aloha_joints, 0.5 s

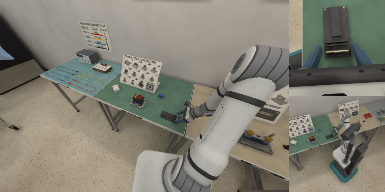R joints 25 28 134 61 42 27, 433 -32 39, 17 57 -80, 96 -29 0, 67. Torso joints 504. Base. Head 9 46. Camera 3 162 687, 69 10 -72, 15 -99 0
[0.444, 0.491, 2.342, 1.059, 0.741, 0.464, 0.61, 0.504, 0.000, 0.000, 0.000, 0.150, 0.805]

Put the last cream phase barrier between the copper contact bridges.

[0.443, 0.501, 2.341, 1.068, 0.736, 0.452, 0.37, 0.504, 0.000, 0.000, 0.000, 0.149, 0.805]
